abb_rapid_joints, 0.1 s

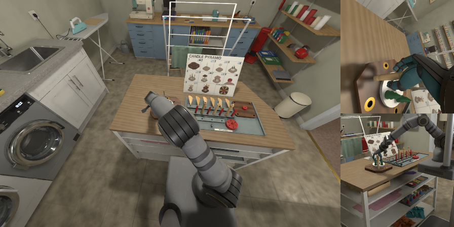R joints -63 39 -28 93 -15 18 25, 499 322 105, 13 -22 -97, 87 50 1, 32, tips 13 17 105, 21 61 105, 5 61 106. Torso joints 587. Base. Camera 12 168 708, 58 6 -81, 11 -99 0
MoveAbsJ [-63.4,39.5,-27.6,92.8,-15.5,17.9,25.1], vmax, fine, tool0;
g_MoveTo 32.0;
Set_thumb [12.8,16.8,104.7];
Set_index [20.5,61.4,105.2];
Set_middle [5.3,61.4,105.7];
Set_torso [586.6];
Set_base [0.0,0.0,0.0];

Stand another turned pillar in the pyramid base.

MoveAbsJ [-64.5,36.3,-28.1,92.8,-15.8,21.2,24.9], vmax, fine, tool0;
g_MoveTo 31.7;
Set_thumb [12.6,16.6,104.7];
Set_index [20.5,61.4,106.0];
Set_middle [5.3,60.8,105.6];
